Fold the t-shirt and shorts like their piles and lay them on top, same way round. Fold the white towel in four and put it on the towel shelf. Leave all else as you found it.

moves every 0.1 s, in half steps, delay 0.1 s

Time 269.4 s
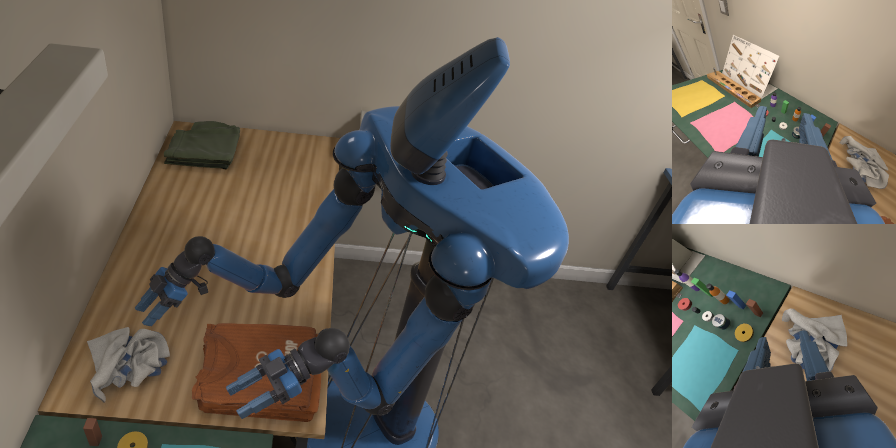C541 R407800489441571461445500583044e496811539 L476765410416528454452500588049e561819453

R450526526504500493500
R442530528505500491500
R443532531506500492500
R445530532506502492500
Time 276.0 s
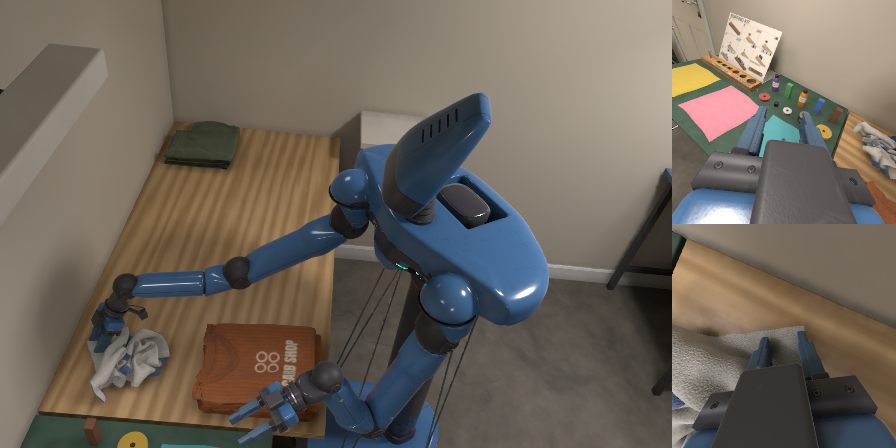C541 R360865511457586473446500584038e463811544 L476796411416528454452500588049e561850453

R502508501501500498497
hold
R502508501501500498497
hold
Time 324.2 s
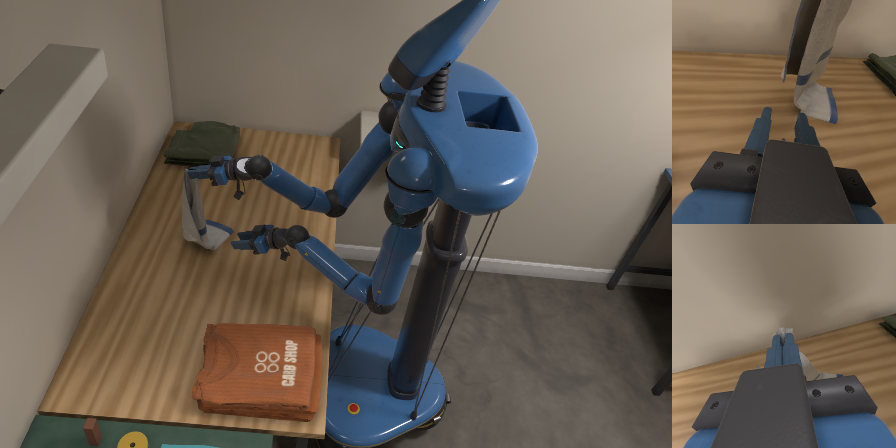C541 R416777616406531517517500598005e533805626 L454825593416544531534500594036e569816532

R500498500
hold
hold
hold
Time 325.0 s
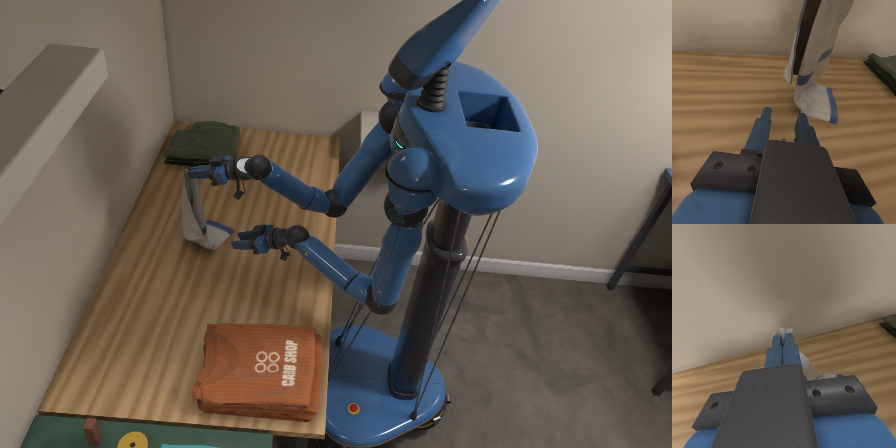C541 R416777616406531517517500598005e533805626 L454825593416544531534500594036e569816532

hold
hold
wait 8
L480502512501494503497
L460506524501488507495
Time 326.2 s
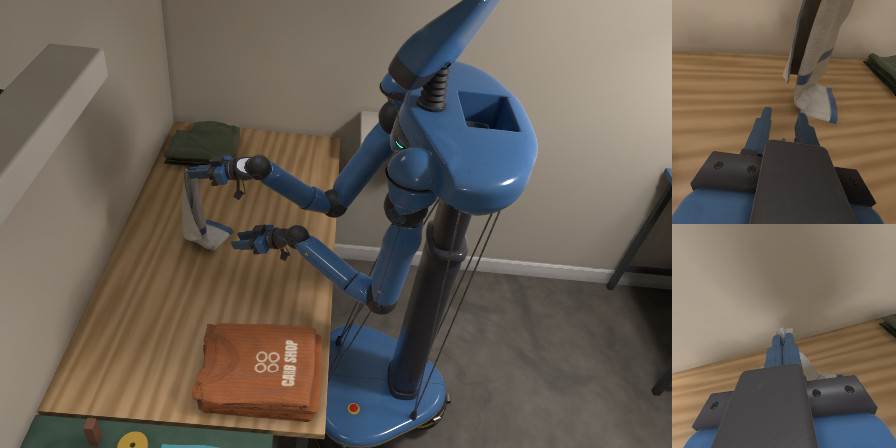C541 R416777616406531517517500598005e533805626 L454825593416544531534500594036e569816532

L455508528502486510500
R499500502 L457508525502486508500
L459508521502486508500
L462506521502486510496
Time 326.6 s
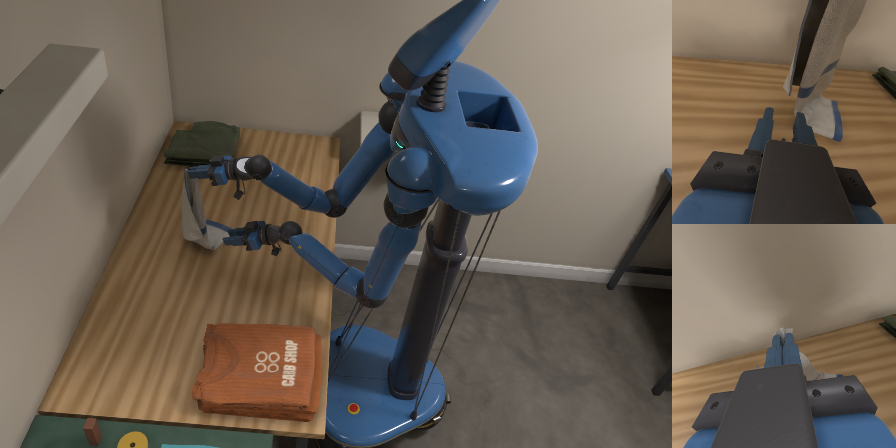C541 R416777616406531517517500598005e533805626 L443827599410538521523500597031e559815540

L463508514502486508500
L464508513502486508500
L463508510
L463510505
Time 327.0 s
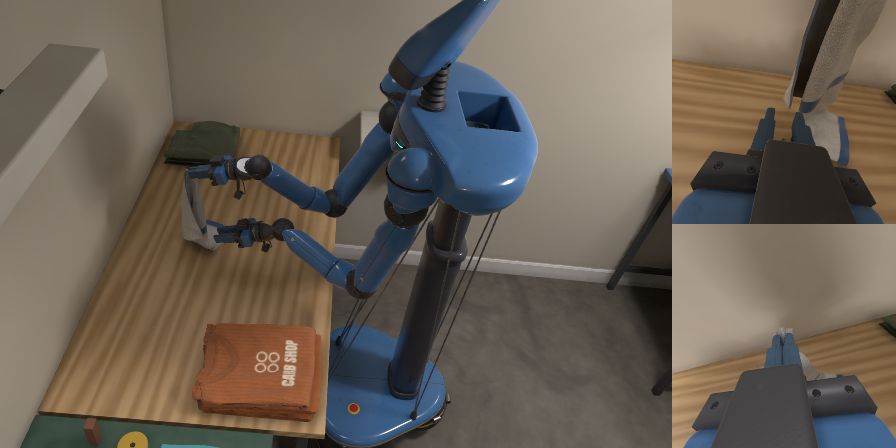C541 R416777616406531517517500598005e533805626 L435829602406531513513500599027e552813546

L462512503
L464512504
L466510505
L469510504
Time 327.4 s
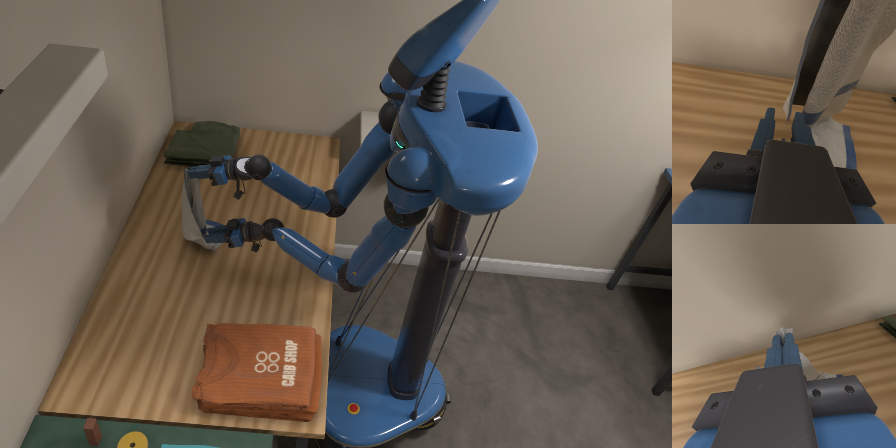C541 R416777616406531517517500598005e533805626 L427831603406531512513500599027e547811549

L473510504
L478508502
L481506501
L484504500
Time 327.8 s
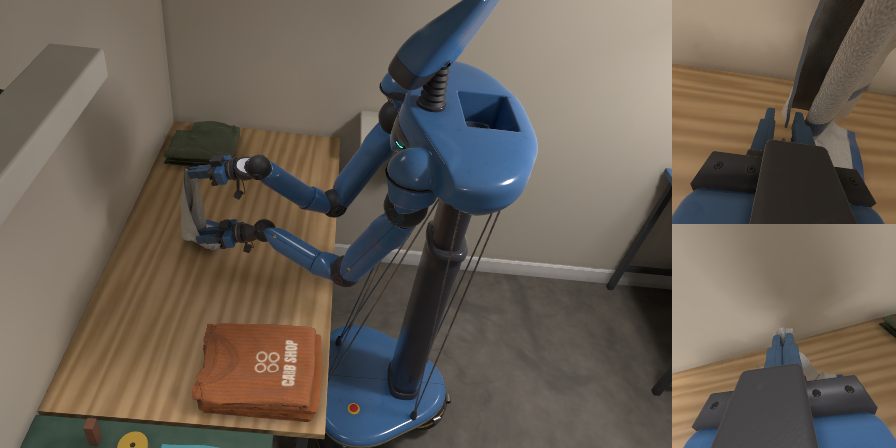C541 R416777616406531517517500598005e533805626 L421834604406531512513500599027e542809551

L487502502
L492504502
hold
hold
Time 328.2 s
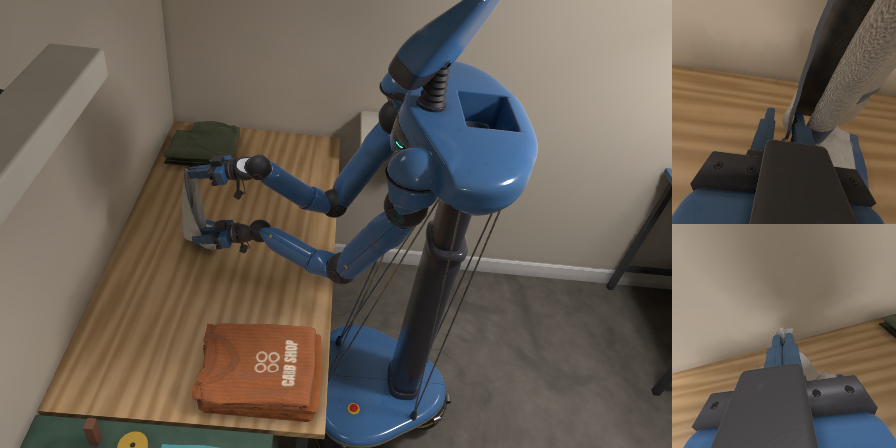C541 R416777616406531517517500598005e533805626 L418835604406531512513500599027e539808553

L500498500
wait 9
L500500500500500500486
L501500503500500500473
hold
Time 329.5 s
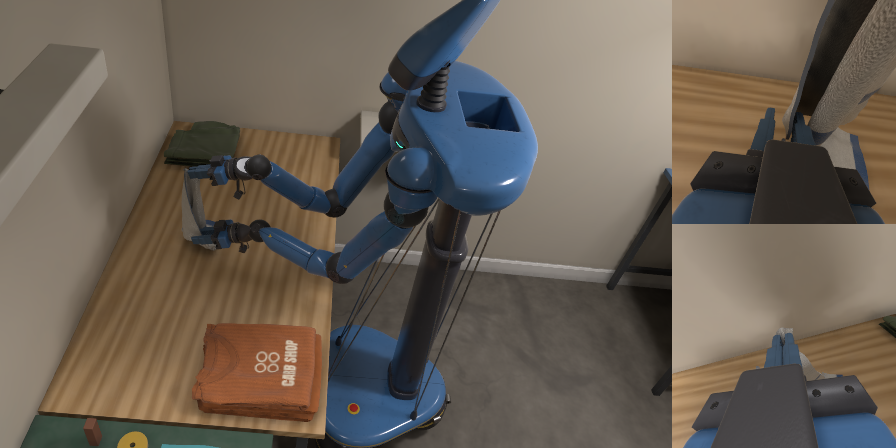C541 R416777616406531517517500598005e533805626 L418835604406531512513500599027e539808553

L501498503
hold
hold
hold
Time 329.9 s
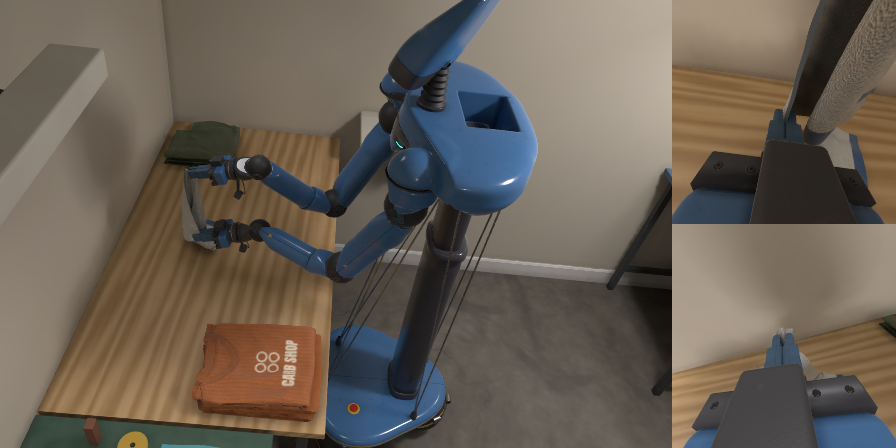C541 R416777616406531517517500598005e533805626 L418835605406531512513500599006e539807553

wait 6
R501492503500498500500 L506490489492500502500
R503486506501496503500 L510478481485500503500
R503484506501494503500 L514472478482500504500
R503484506501494503500 L515470476482500504500
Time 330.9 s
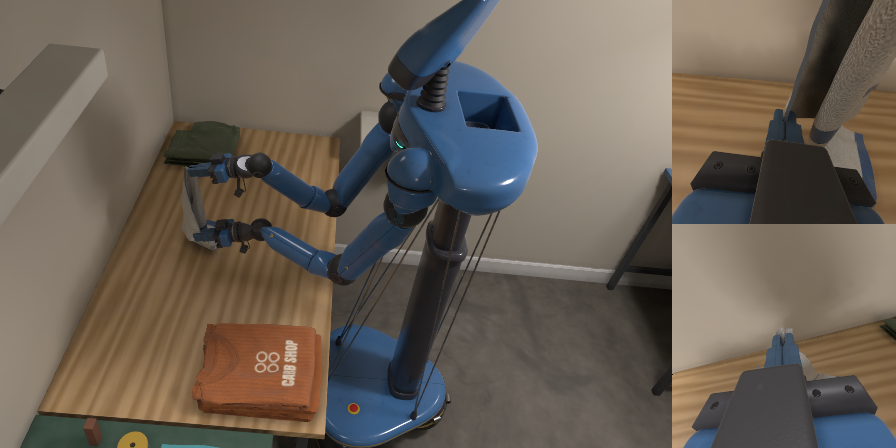C541 R416775616406530515515499599005e533805626 L419832602405531510513507599006e540808552

R502482508501494503500 L512468477482500504500
R502480508501494503500 L512466477481500506500
R502480508498492504500 L513462475479500505500
R504480509500492504500 L514458474478498504500
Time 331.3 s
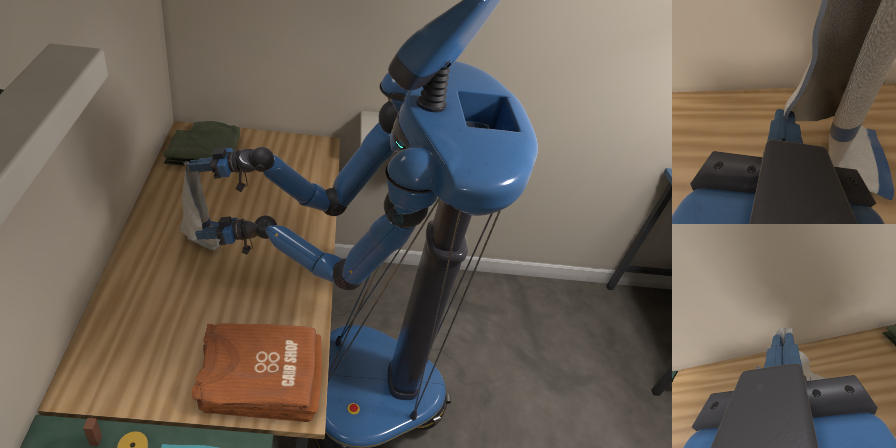C541 R417771618405528510510499599005e533805628 L422824597404529506513522597003e544810549

R504476509500492504500 L516456474475498505500
R505476507501492503500 L516452474475500505500
R504476509501492503500 L514450474475500505500
R502476508500492504500 L514448474475500505500
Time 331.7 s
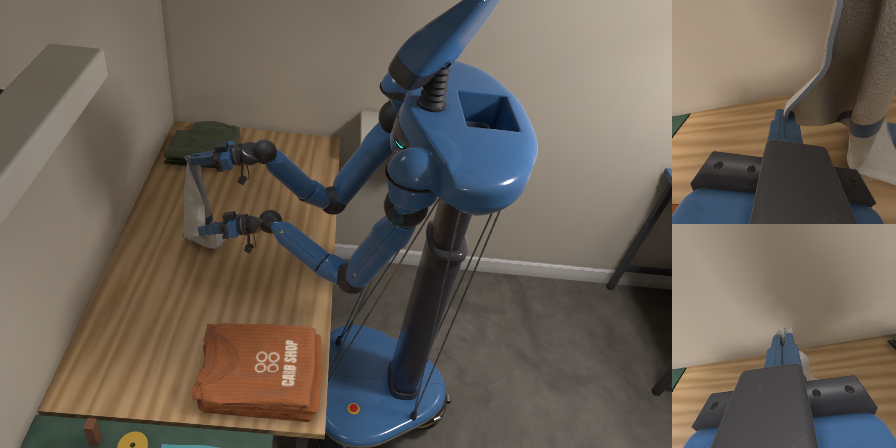C541 R417766620403525504504499600005e532805630 L425814591404526501512540591003e548812547

R502476508500492504500 L513444475473498504500
R504474509500492504500 L515444476473498504500
R503474511501492503500 L517442477471498503500
R503474511501490503500 L515440476472498501500
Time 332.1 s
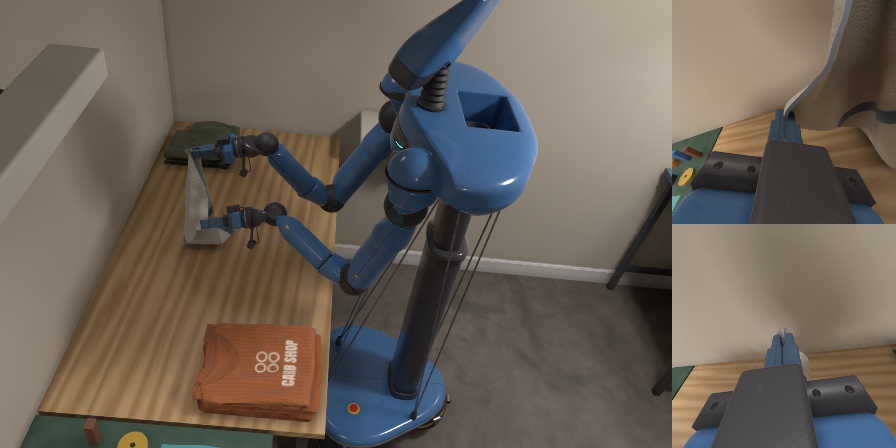C541 R418760622403522497497499600005e530805632 L429800585403523494510560579003e549812546

R504474509500490504500 L513438480472498501500
R503476511498492504500 L513438480471498503500
R504476509498492504500 L513436480471498503500
R504474509500490504500 L512434482472496501500
